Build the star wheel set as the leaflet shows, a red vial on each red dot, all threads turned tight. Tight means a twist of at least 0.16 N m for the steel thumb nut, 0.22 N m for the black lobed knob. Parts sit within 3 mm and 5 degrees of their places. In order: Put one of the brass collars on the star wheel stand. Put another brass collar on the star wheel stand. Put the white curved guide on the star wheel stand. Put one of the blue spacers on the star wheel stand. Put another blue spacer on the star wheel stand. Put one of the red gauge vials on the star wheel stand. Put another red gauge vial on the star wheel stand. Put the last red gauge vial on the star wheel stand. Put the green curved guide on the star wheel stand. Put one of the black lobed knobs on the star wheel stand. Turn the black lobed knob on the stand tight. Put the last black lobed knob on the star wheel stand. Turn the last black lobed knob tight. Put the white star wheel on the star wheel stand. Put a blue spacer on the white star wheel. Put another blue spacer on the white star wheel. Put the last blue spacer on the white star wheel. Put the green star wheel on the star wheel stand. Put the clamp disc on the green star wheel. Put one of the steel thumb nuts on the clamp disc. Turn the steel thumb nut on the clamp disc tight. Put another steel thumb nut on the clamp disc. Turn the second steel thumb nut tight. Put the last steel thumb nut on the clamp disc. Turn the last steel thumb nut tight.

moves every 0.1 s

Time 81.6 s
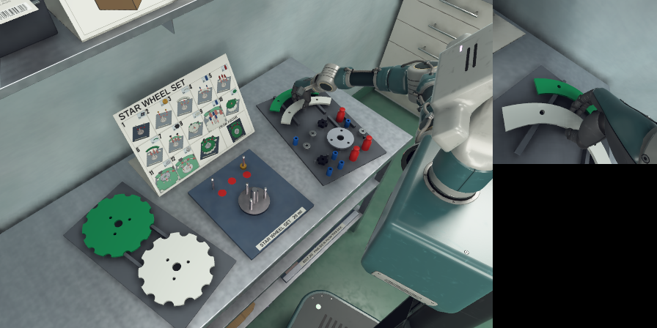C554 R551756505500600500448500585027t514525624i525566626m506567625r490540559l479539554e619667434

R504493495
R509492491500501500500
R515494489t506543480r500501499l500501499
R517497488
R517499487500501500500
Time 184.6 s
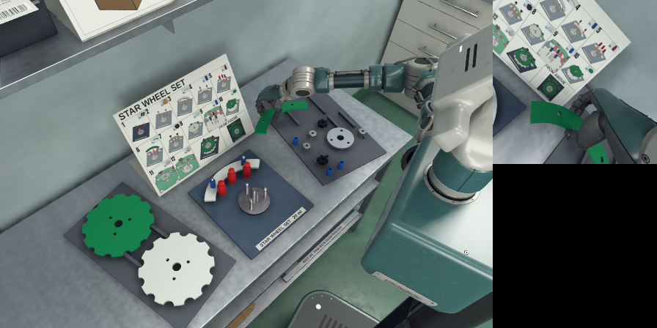C554 R517735467501600502421500561030t515523624i524568625m508568625r490543556l478542551e616666436

R466497455500498500500
R466498455
R466498455500498500500
R466498455
R466499455500498499500e467518493
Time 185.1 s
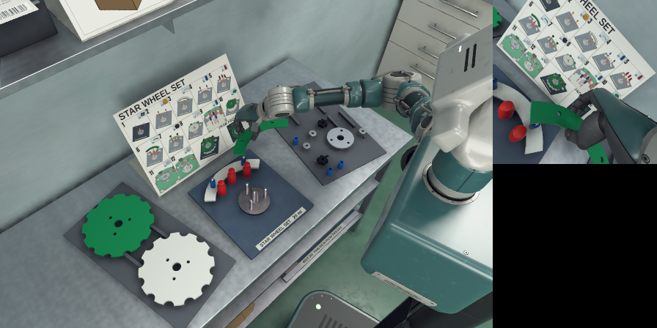C554 R499733444501600502419499558030t515523624i524568625m508568625r490543556l478542551e603676433

R466500455t507543481m497479491e464517491
R466500456501498500500e464517489
R468502458e465516487
R472503462500499500500m500482492
R478505470500499500500
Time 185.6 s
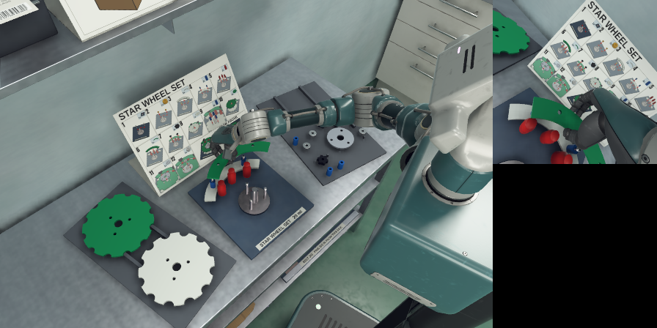C554 R481734422501600503417500556030t518523624i523568625m504567625r490543556l478542551e584685427

R484508478
R492509488t503543481
R498509495
hold
Rt502543481
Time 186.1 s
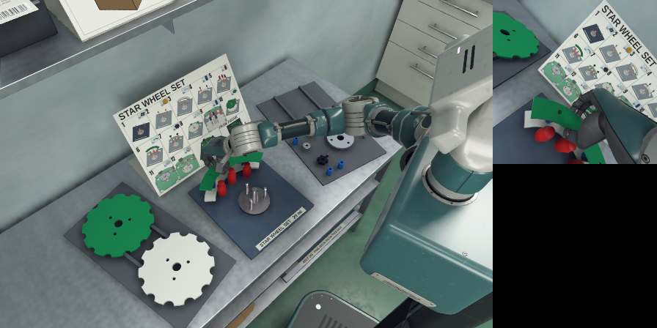C554 R477738416502600503417500556030t517523624i523568625m504567625r490543556l478542551e580688423

R500499499
hold
hold
hold
hold
R500500500t502543481
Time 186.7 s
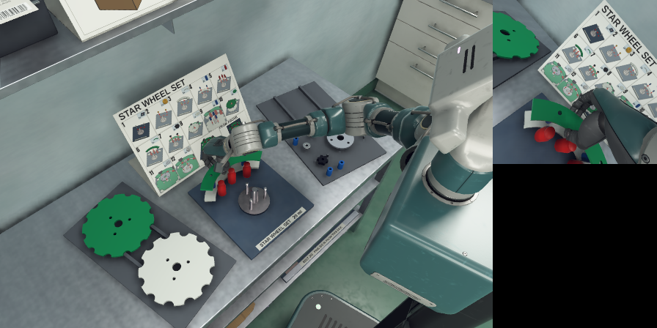C554 R477738417501600503417500556030t516523624i523568625m504567625r490543556l478542551e579688423

hold
hold
hold
R501501498500498499500
R501503497501496499500
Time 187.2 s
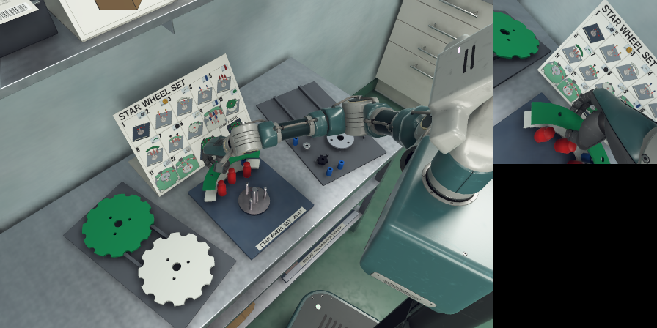C554 R477739417502600503416500555030t512523624i523568625m504569625r490543556l478542551e579688423

hold
R500501498500499500500
hold
hold
R500499498500502501500
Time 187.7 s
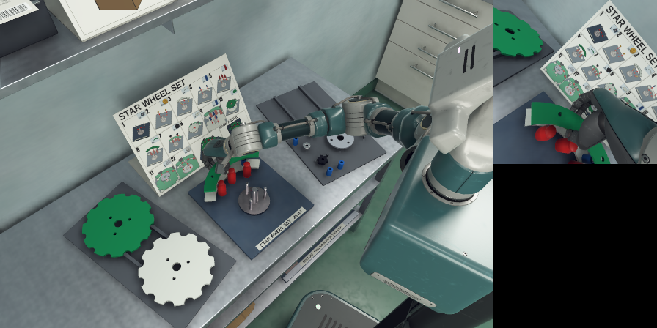C554 R477740416502600503415500553030t512523624i523568625m504569625r490543556l478542551e580688423

R500499498501505501500
hold
hold
hold
R501501500t507542482m501480492
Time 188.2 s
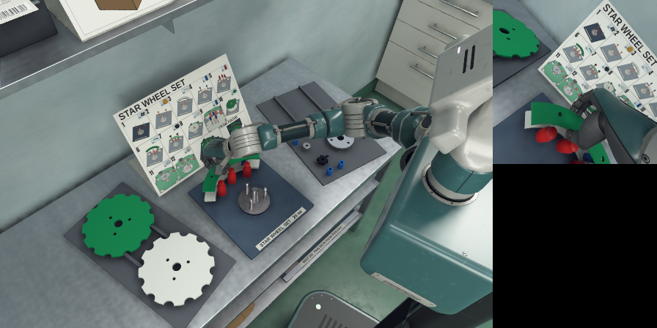C554 R477740416501600504417499556030t512523624i523568625m505569625r490543556l478542551e579689422

R502502499
R501503499
R501503499
R500504499
R500504498
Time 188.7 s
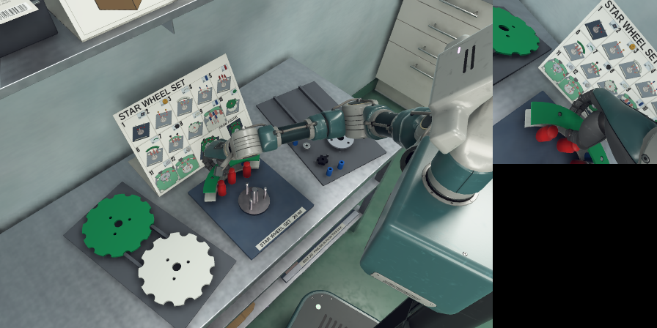C554 R477742416501600504417499556030t513523624i523568625m506569625r490543556l478542551e580690422

R500502498
hold
hold
R501499499501501500500t507542482m499479491
R501499499502501499500
hold
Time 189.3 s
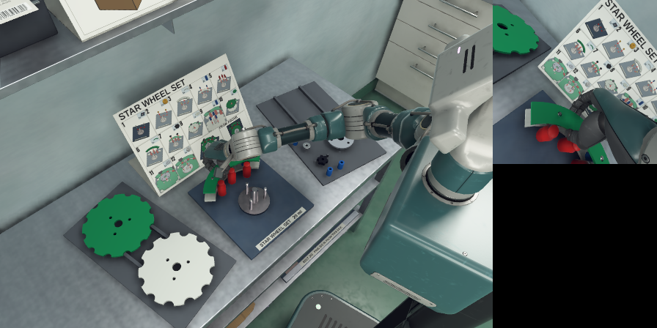C554 R477742416502600505418499557030t513523624i524568625m506569625r490543556l478542551e579690422

R500500498
R500501498
R500501499
R500501499
R500501499500501500500
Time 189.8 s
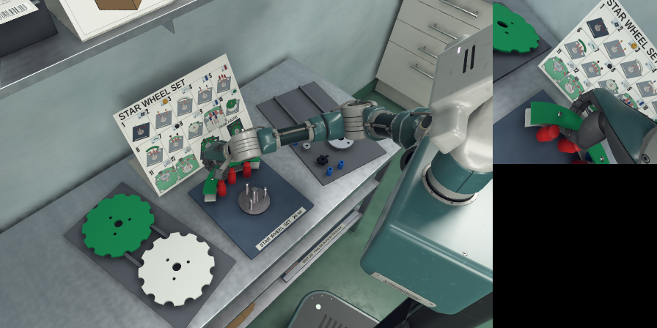C554 R477743416502600505418499557030t514523624i523568625m506569625r490543556l478542551e579690421

hold
hold
hold
R501502498t508542481
R501504498
hold
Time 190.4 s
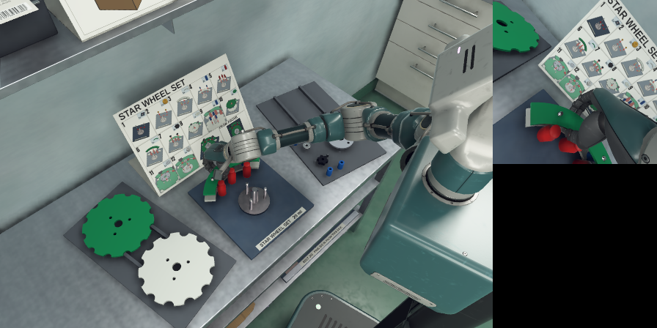C554 R477744416502600505418499558030t514523624i524568625m506569625r490543556l478542551e579691421

R500502499
hold
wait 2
R501501498t505533488i498483495m499484493
Rt502512498i500494499m500494499
Rt500499500i500501500m500501500
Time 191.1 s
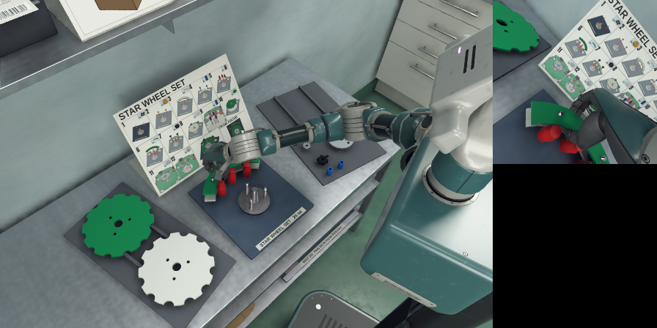C554 R477744416502600505418499557031t514523624i524568626m506569626r490543556l478542551e579691421

Rt500499500i500501500
Rt500499500i499502500m500502500
Rt501498500i500502500m500502500
Rt501495500i500505500m500505500r500499501l500499501
R500499499t501492500i500508500m500509500r500499504
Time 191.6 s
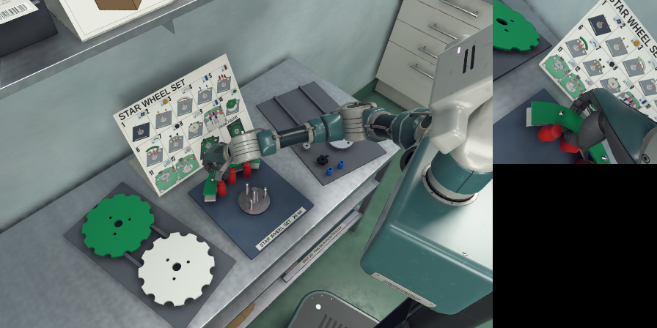C554 R477745416502600505418499558039t514519624i524572626m506573626r490542556l478541551e579691421

Rt501495500i500506500m500506500l500499504
Rt501498500m500502500r500499507l501499503
R500497499m500499499l501499506
R500491499t500501500r500499505
R501483500t500502500i500499500m500499500l500499504
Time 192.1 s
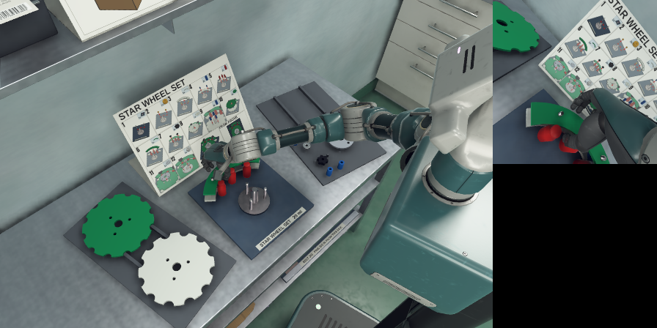C554 R477743416502600505418499558049t515514624i524578626m506578625r490541565l479539557e579691421

R507476504500498500500m500499500l500500502e507488512
R515473508500496500500e516483517
R528479517500493500500
R538488525500491501500
R544495529499490501500
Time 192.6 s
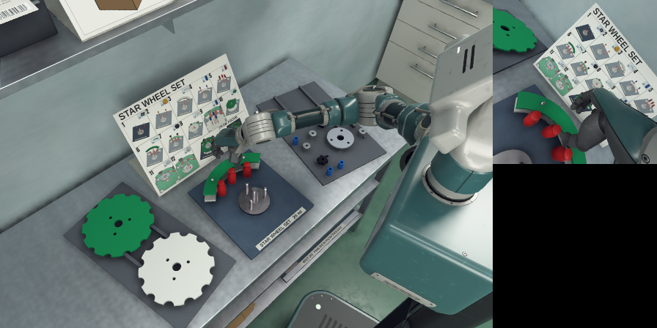C554 R487733424501600505413498550047t515516624i524577626m506577625r490540566l478539559e591683429

R546498529499490500500
R545499529499489500500
R544500530500489500500
R545500529500490500500
R545500529499490500500
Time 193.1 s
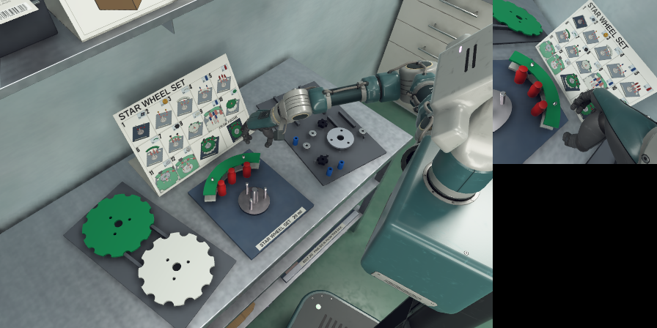C554 R511733440500600505405498532046t515516624i524577626m506577625r490540566l478539559e617666435

R545500529499490500500
R545501530499490499500
R545501529499489499500
R545501529499489500500
R545502529500490500500
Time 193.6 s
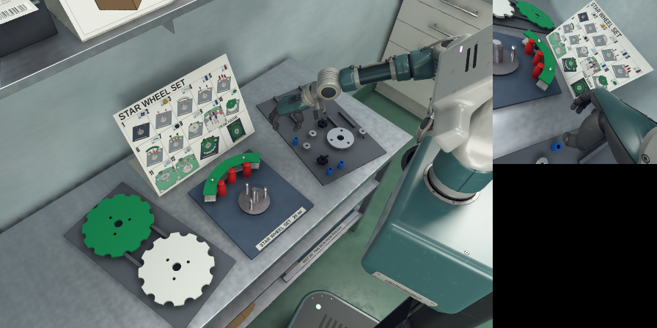C554 R535734457499600503401499513046t515516624i524577626m506577625r490540566l478539559e631649435

R544504529500490500500
R543506528499489500500
R543508528499489500500
R542511528500489500500
R540514526500490500500
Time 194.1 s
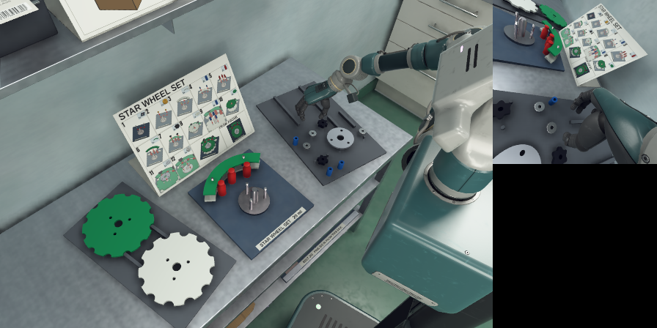C554 R558739473499600502400499495046t515516624i524577626m506577625r490540566l478539559e636644434

R533519521499491500500
R526523516500493500500
R515522508500496500500
R506516502500498500500
R501508499
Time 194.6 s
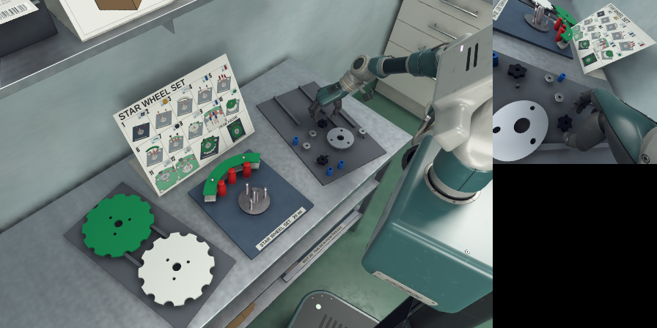C554 R569750481498600500401498485046t515516624i524577626m506577625r490540566l478539559e633652434

hold
hold
hold
R500503498
R500507498
R500511498
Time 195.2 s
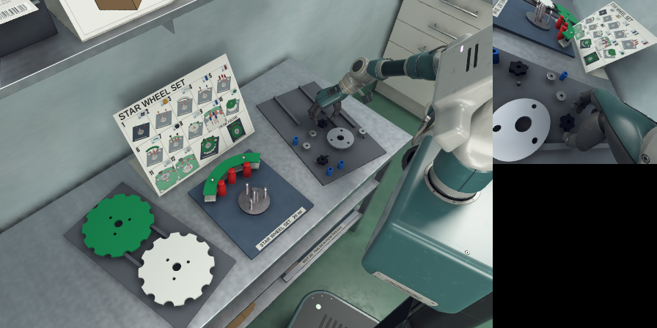C554 R569752480498600501401498485046t515516624i524577626m506577625r490540566l478539559e632654433

R500512498
R500510498
R500506498501500500500
hold
hold
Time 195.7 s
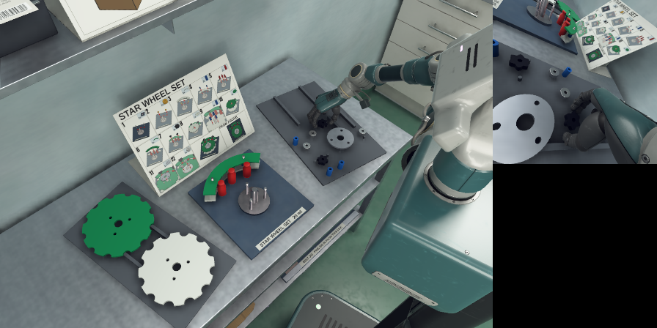C554 R569757480498600501401498485046t515516624i524577626m506577625r490540566l478539559e631658433

R500499499
Rt500505500i500494500m500495500
Rt500511500i500489500m500489500
Rt500504500i500498500m500499500
Rt501510499i499495499m500496499r500500498l501500498
Rt501516496i499492497m500494497r500500497
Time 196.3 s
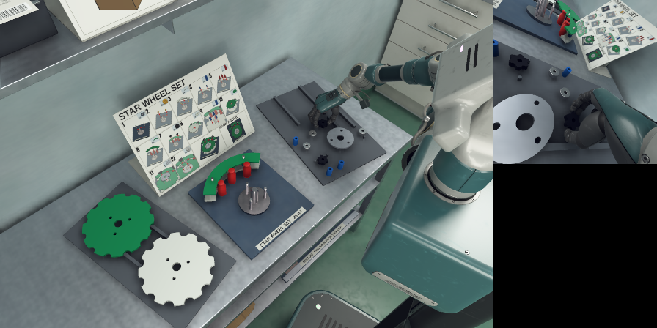C554 R569757480498600501401498485034t515523624i524572626m506572625r490540566l479539559e631658433

Rt502519495i499489497m500491497r500500497l501500497
Rr500500497
Rt502518495i499489498m499491498r500500497l500500498
Rr500500497l500500498
Rr500500497l500501498
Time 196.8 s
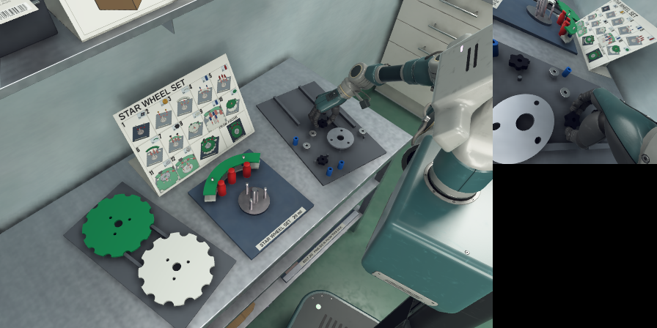C554 R569757480498600501401498485029t515525624i524570625m506569625r490540561l479539555e631658433

hold
R500494498r500501497l500501498
R500486498
R495477495500498500500
R485469489500494500500r500501499l500501498
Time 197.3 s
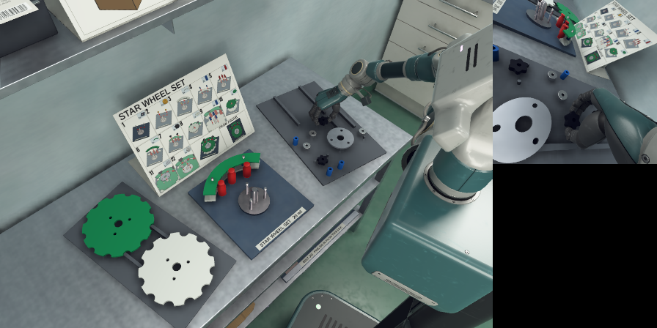C554 R569752480498600501401499484029t515525624i524570625m506569625r490541557l478541552e633654433

R474468481500490500500
R464474474500487500500
R457482470500485500500r499501499e489503504
R455486468500484500500
R454489468500484501500
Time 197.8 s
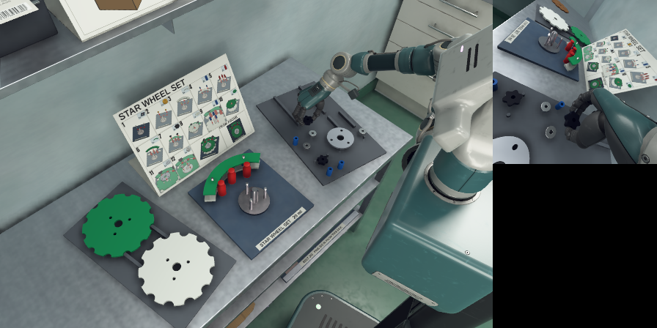C554 R550739467498600502408499461029t515525624i524570625m506569625r490542556l478542551e630652435

R455492467500485501500
R454493468500485501500
R454494468500484500500
R454496467500484500500e465518504
R454497467500484501500e462516503
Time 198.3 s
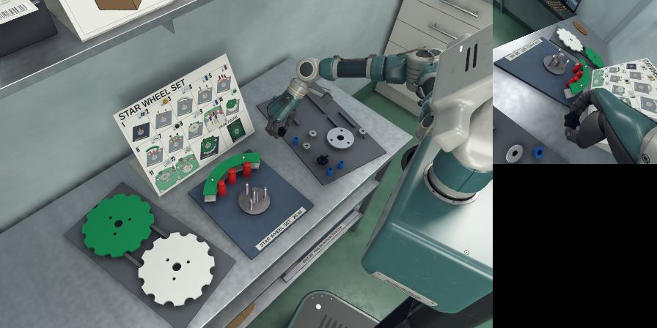C554 R525736451497600501423499436029t515525624i524570625m506569625r490542556l478542551e615661437

R454497468500484501500
R454498468500484501500
R456499469501485500500
R461499472501487500500
R471500478500490501500
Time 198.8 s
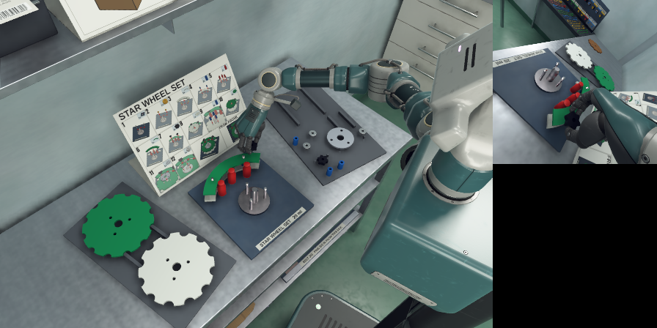C554 R502735435497600501444499417029t515525624i524570625m506569625r490542556l478542551e593669436

R483503486500494501500
R493504493
hold
R500500499500500500500
hold
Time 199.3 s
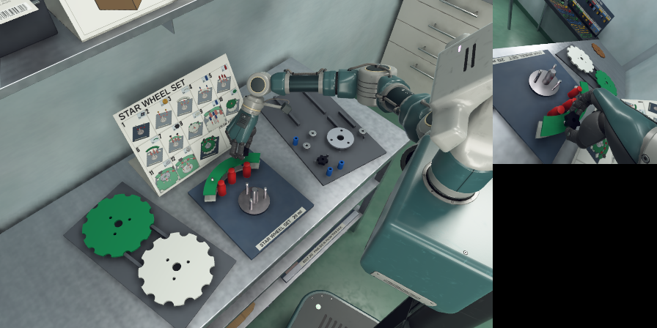C554 R497736431496600501448499414029t515525624i524570625m506569625r490542556l478542551e587671435

hold
R500501498501500500500
R500504498
R501505498
R501504499
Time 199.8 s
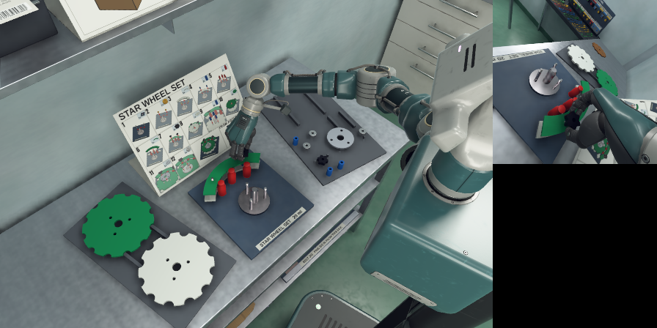C554 R497738431496600502448499414029t515525624i524570625m506569625r490542556l478542551e587672435

R501503499
R500502498
hold
hold
R500500499501508500500e506497502
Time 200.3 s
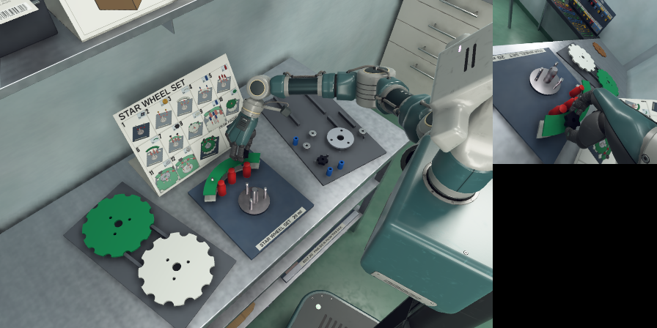C554 R497739431496600502448499414029t515525624i524570625m506569625r490542556l478542551e587672435

R500500499501516500500
R501500499500520500500
R501500499500520501500
R500500499500520500500
R500500499500519500500t501514497i499492498m500494498r500501500
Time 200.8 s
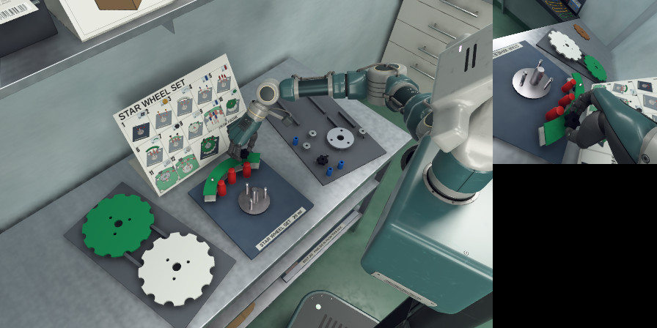C554 R497739431497600503423499436029t515525624i524570625m506569625r490542556l478542551e595671436

R500500499500512500500t500505499i500497499m500498499r500501500
Rt500499500i500501500m500501500r500499500
Ri500501500m500501500r500499500
Rt500499500i500502500m500502500
Rt500498500i500502500m500502500
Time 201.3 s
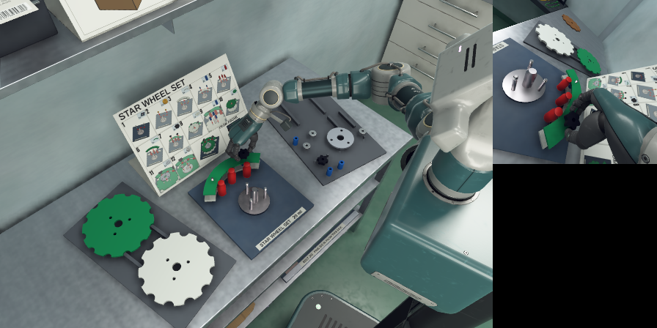C554 R497739431497600503417499444035t514522624i524572625m506572625r490542556l478542551e597670436

R501499498i500502500
hold
R500499498t500497500i500502500m500502500r500498503l500499501
R497499499500498501500i500502500m500503500r500499506l501498505
R494498500499496501500r500499505l500499504
R492497501498494501500t501499500l501499506
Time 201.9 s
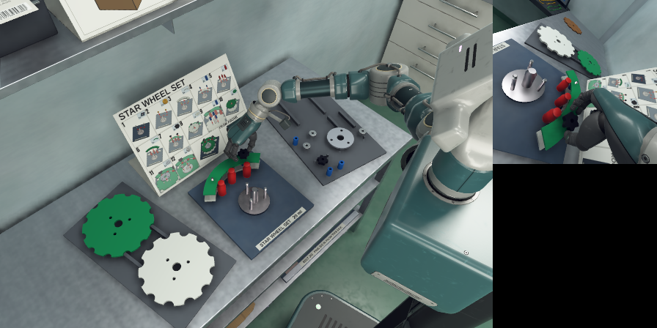C554 R496739432496600502419498441042t515518624i524575625m506575625r490540562l478540555e595671436

R491497501497494501500r500500502
R491497500497494501500r500500502l501499503
R492497500498495501500t499502500r500500502
R495497499499497501500t499503500r500500502l500500501
Rt499504500
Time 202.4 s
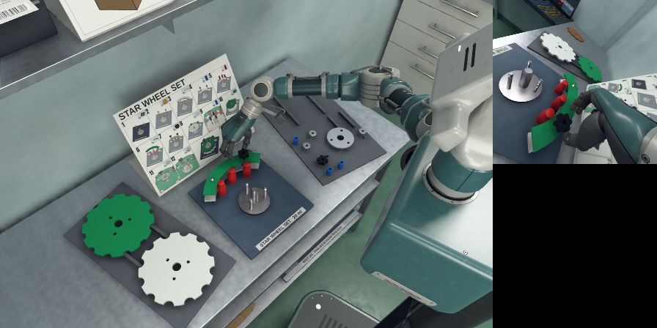C554 R492738432494600498425494435043t515517625i524575625m506575625r490540565l479539559e590673435

Rt499504500
Rt500503500
hold
hold
R501500500t502502500
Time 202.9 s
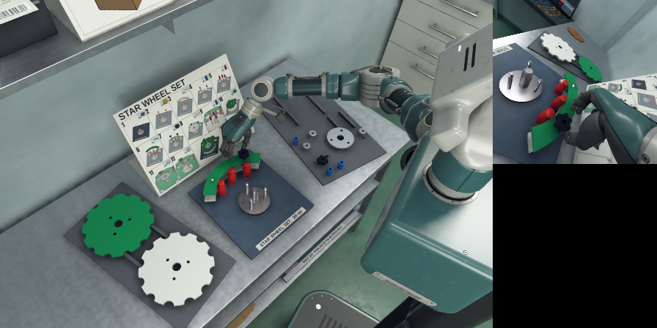C554 R492738432494600498425494435041t514519625i524575625m506575625r490540565l479539559e590673435

R502500502500499500500
R503499501500494500500t502501499
R503499498501490500500t501499500
R503499497501486499500t500498500r500500501e488498500
R504500497501484499500
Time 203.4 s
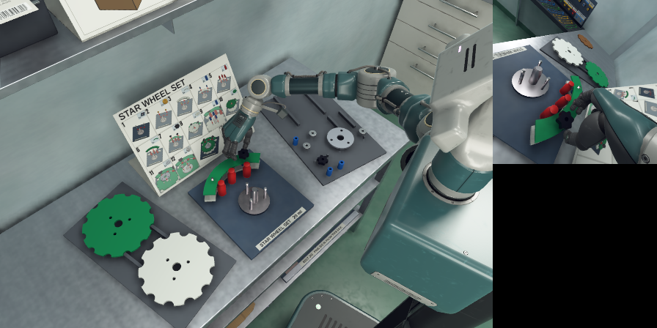C554 R493738432495600498436495423041t515519624i524575625m506575625r490540565l479539559e587673435

R504499498501484499500
R504500497501484499500
R504499497501484499500
R504500497502484499500
R504499497502484499500
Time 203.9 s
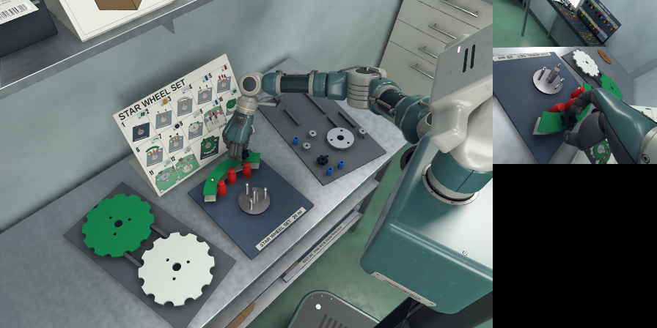C554 R496738432497600499461498408041t515519624i524575625m506575625r490540566l479539559e581672434

R504499497501485499500
R504500497501487500500
R503500497501490500500
R502499498
hold
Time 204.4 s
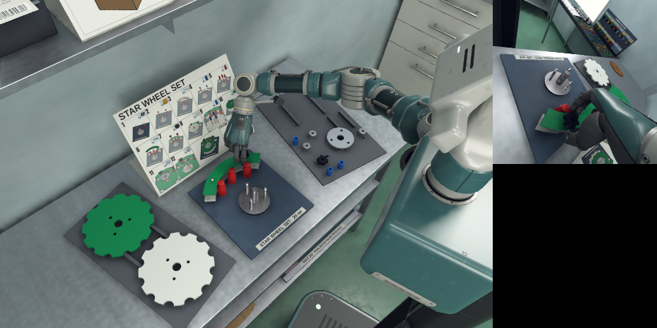C554 R497738431498600500478500403041t515519624i524575625m506575625r490540566l479539559e576672433

hold
Rt500505500i500495500m500496500
R501500498
Rt500505500i500495500m500496500
R501501498t500504500i500495500m500496500
R501500499500507500500t500499500i500499500m500496500
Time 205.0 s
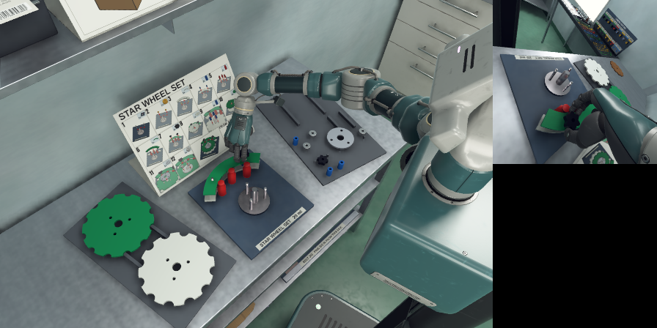C554 R497739431498600500477499403032t515523625i524570626m506570625r490540566l479539559e576672433

R501500499500516500500t500502500i499498500m500499500e514498504
R501500499501520500500t501511498i499495499m500497499r500500498l500500499
R501500499501520500500t501519495i499491497m500494497r500500497l501500497
R501500499500520500500t502520494i499489497m500492497r500500497
R500500499500520500500t502520494i499488497m500490497r500500497l501501497
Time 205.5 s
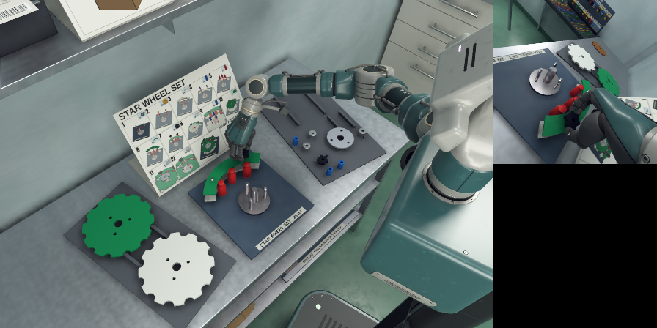C554 R497739431498600501444500417029t515525624i524569625m506570625r490540563l479539557e586672435

R500499498500520500500r500500497
R501499499500520500500t502519495r500500497l500500498
R501499499500520501500r500500497l500500498
R501499499500520501500
R501499499500520500500t504520495i498490498r500501497l500501498
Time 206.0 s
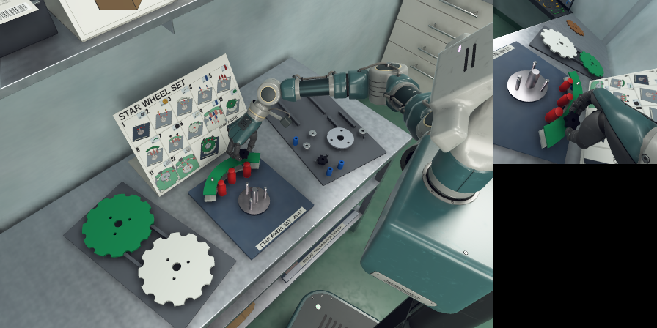C554 R497739431498600501418499443029t514525624i525569625m507570625r490540559l479540553e595671436

R501499499500518500500
R501498498501511500500
R500497498i498488497m499490497r500501499l500501499
R500497498500501500500
hold
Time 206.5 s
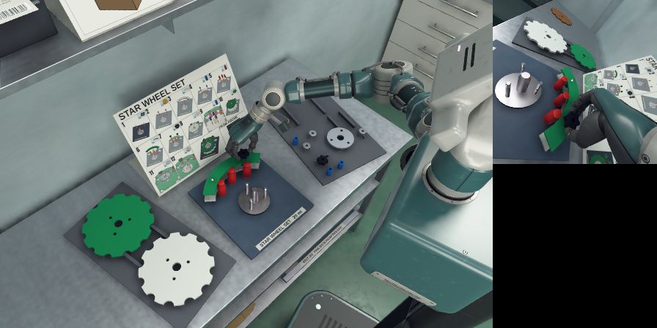C554 R497739431499600501411499455029t515525624i524569626m506570625r490542557l478542551e598670436

Rr499501499
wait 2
R501499499
Rt503515496i499491498m500493498r500501500
Rt501505499i500497499m500497499r500501500
Rt500499500i500501500m500501500r500499500
Rt500499500i500501500m500501500r500499500
Rt500498500i500502500m500502500
R500500499t500498500i500502500m500502500
Rt500495500i500505500m500505500r500500501l500499501
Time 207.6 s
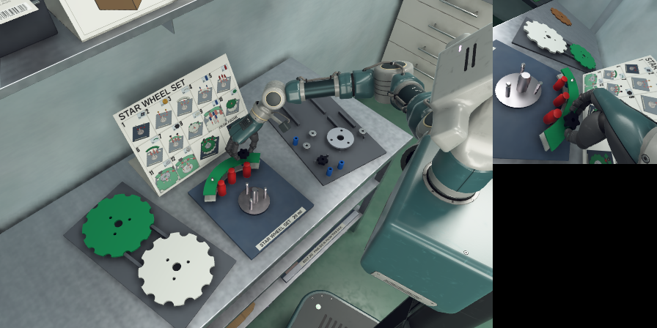C554 R497739431498600501411499455035t515522624i524572626m506573626r490542556l478542551e598670436

R500500498m500504500r500498503l500500503
Ri500502500m500501500r500499506l501498505
Rl500499503
R500499499500499500500r500500503l501498503
R498499500500494501500r500500502l501499503
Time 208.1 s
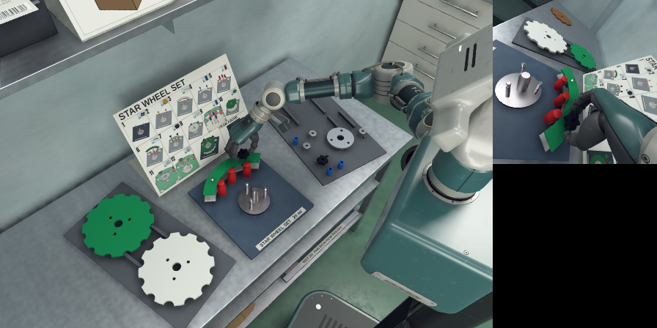C554 R497739431499600501411499454042t515518624i524576626m506575626r490540562l478540556e598670436

R496498502499488502500r500500502e490503499
R495498503498484503500r500500502e486503499
R494498503498484503500r500500502l500500501
R490498503499489502500r500500502l500500501
R488499501
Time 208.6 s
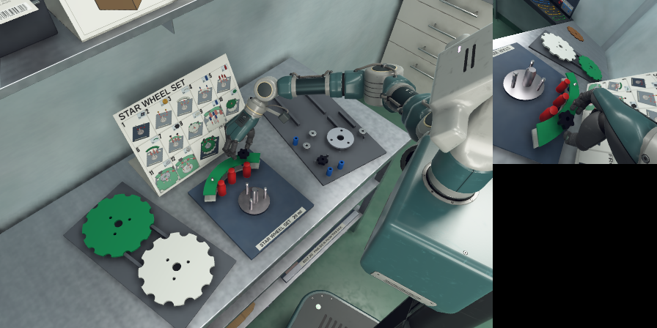C554 R494738433494600498424494435042t515518624i524576626m506575626r490540565l479539559e591672435

R493499497
R500499494
R502499495
R501499497
hold
